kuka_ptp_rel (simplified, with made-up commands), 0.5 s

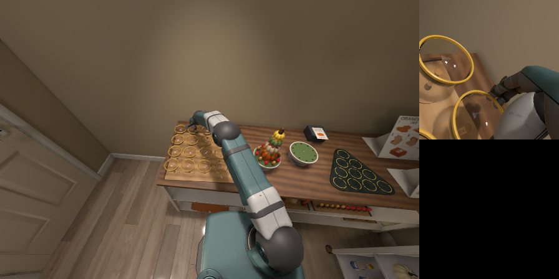R joints -28 68 57 19 0, 720 366 108, 0 0 -100, 88 47 0, 75, tips 15 2 125, 21 94 126, 4 91 125. Torso joints 671. Base. Camera 16 181 858, 63 6 -77, 10 -100 0

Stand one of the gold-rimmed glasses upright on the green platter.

PTP_REL {A1 0.25, A2 -10.26, A3 2.68, A4 7.44, A5 0.21}
GRIP(60.8)
SET_index({index_x -0.7, index_y -1.1, index_z 0.5})
